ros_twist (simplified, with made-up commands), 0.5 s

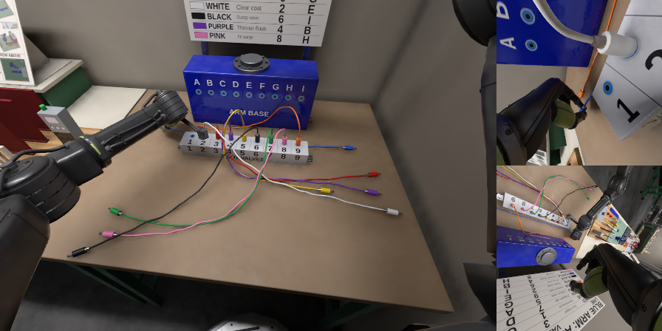R 634 -161 475, 80 -2 -60, -39 74 -54, 15, tips 15 26 124, 15 68 125, 6 44 74, -10 40 66, -21 39 60. L 716 172 35, 24 59 -77, -93 37 0, 0, tips 15 -36 124, 16 -58 126, 7 -44 64, -10 -41 57, -22 -41 51. Base. Head -8 49. Camera 103 -11 504, 65 -9 -75, -14 -99 0

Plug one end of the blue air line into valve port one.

right_twist: {linear: {x: 0.000, y: 0.001, z: 0.001}, angular: {x: 0.00, y: 0.00, z: 0.00}}
right_gripper: {position: 0.014}
right_thumb: {thumb_x: 0.000, thumb_y: 0.000, thumb_z: 0.000}
right_index: {index_x: 0.000, index_y: 0.000, index_z: 0.000}
right_middle: {middle_x: 0.000, middle_y: 0.000, middle_z: 0.000}
right_ring: {ring_x: 0.000, ring_y: 0.000, ring_z: 0.000}
right_little: {little_x: 0.000, little_y: 0.000, little_z: 0.000}
left_twist: {linear: {x: -0.172, y: 0.010, z: 0.051}, angular: {x: -0.55, y: 0.10, z: 0.12}}
left_gripper: {position: 0.000}
left_thumb: {thumb_x: 0.001, thumb_y: -0.004, thumb_z: -0.001}
left_index: {index_x: 0.001, index_y: 0.004, index_z: -0.001}
left_middle: {middle_x: 0.000, middle_y: 0.000, middle_z: 0.000}
left_ring: {ring_x: -0.002, ring_y: -0.002, ring_z: -0.001}
left_little: {little_x: 0.000, little_y: 0.000, little_z: 0.000}
cmd_vel: {linear: {x: 0.000, y: 0.000}, angular: {z: 0.000}}
head: {pan: 0.00, tilt: 0.00}
